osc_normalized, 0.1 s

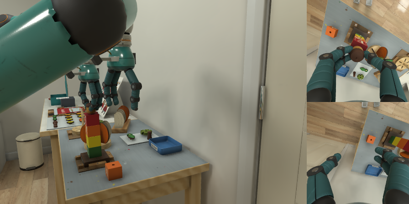R 472 -237 255, 0 0 -100, 0 100 0, 82, tips 0 -50 145, 12 49 147, -12 49 147. L 493 -11 212, 0 -1 -100, -10 99 -1, 23, tips 0 20 145, 12 -19 146, -12 -20 146. Base. Camera 130 -718 361, 68 71 -18, 72 -69 -2

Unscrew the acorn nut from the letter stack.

[0.000, 0.000, 0.000, 0.000, 0.000, 0.000, -0.30, 0.000, 0.000, 0.000, 0.000, 0.000, 0.000, 0.000, 0.000, 0.000, 0.001, 0.000, -0.003, 0.006, 0.001, 0.020, 0.86, 0.000, 0.036, 0.011, 0.000, -0.020, 0.007, 0.000, -0.023, 0.007, 0.000, 0.000, 0.000]
